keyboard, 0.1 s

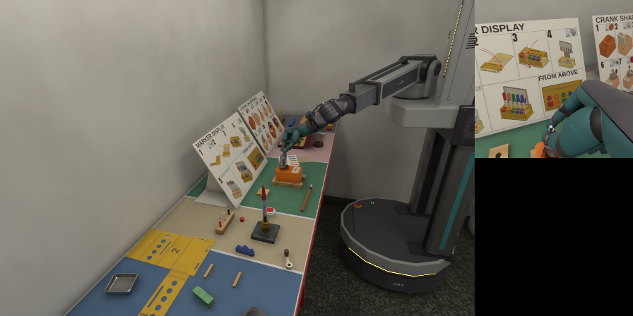R 159 455 994, -52 78 -35, -54 2 84, 0, tips 15 41 123, 18 57 121, 7 33 71, -8 29 64, -17 31 56. Base. Camera 1413, -4 43 90, 100 9 0

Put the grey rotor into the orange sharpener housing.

> f2 thumb 0 -2 0 index 0 2 0
